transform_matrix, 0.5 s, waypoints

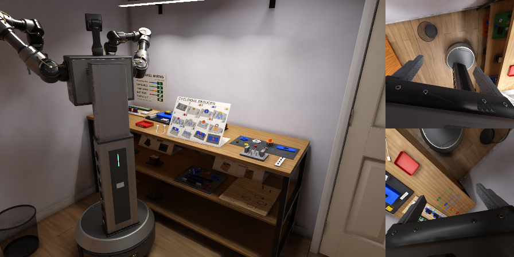R 381 -162 389, 0 9 -100, 19 98 9, 110. L 396 286 437, 0 0 -100, 0 -100 0, 110. Base. Camera -1528 410 639, 77 -54 -32, -57 -82 2
right matrix: -0.981 0.193 -0.003 0.381 0.192 0.977 0.088 -0.162 0.020 0.085 -0.996 0.389; gripper: 0.110
left matrix: 1.000 0.000 0.000 0.396 0.000 -1.000 -0.001 0.286 0.000 0.001 -1.000 0.437; gripper: 0.110
base: 0.000 0.000 0.000

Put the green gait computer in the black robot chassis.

right matrix: -0.617 0.783 0.080 0.460 0.764 0.572 0.299 -0.240 0.188 0.245 -0.951 0.359
left matrix: 1.000 0.000 0.000 0.396 0.000 -1.000 0.000 0.286 0.000 0.000 -1.000 0.437
base: 0.000 0.000 0.001
